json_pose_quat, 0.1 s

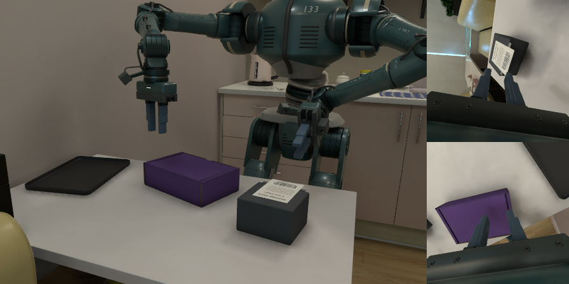R 524 -206 165, 2 1 -100, -19 -98 -1, 34. L 429 149 141, 90 2 -43, -43 0 -90, 26. Base. Camera 1249 403 377, -83 -50 -26, -52 86 1
{"right": {"position": [0.524, -0.206, 0.165], "rotation": [0.004, -0.995, 0.094, -0.010], "gripper": 0.034}, "left": {"position": [0.429, 0.149, 0.141], "rotation": [0.383, -0.602, 0.593, -0.374], "gripper": 0.026}, "base": [0.000, 0.000, 0.000]}

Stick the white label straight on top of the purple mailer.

{"left": {"position": [0.435, 0.150, 0.120], "rotation": [0.407, -0.585, 0.575, -0.401]}}
